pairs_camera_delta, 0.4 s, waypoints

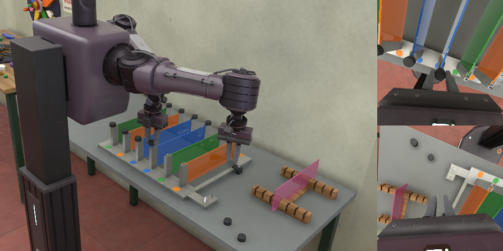R 151 113 1413, -5 90 44, -95 -19 27, 16. L -140 61 1576, -6 90 43, 87 26 -41, 26. Base. Camera 891, 6 -90 -44

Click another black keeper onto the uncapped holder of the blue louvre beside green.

R: position x=+0 y=+0 z=+0 rotation rx=-0.1 ry=+0.0 rz=-0.2 | L: position x=-1 y=+5 z=+2 grip=-26 | base forward=+1 left=+0 turn_left=+0.0
